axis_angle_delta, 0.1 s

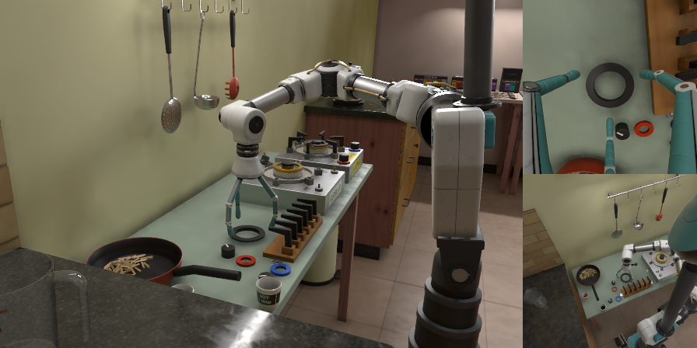R 541 -97 817, 0 1 -100, -67 74 0, 122, tips 0 -68 199, 58 33 200, -59 34 199. Camera 142 1017 1357, 29 -90 -31, -95 -31 1

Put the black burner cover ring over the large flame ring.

position: 0.0 -0.1 -0.5; rotation: -0.92 0.39 0.01 0.4; gripper: 11.5; thumb: 0.0 0.5 0.0; index: -0.4 -0.2 0.0; middle: 0.5 -0.3 0.0
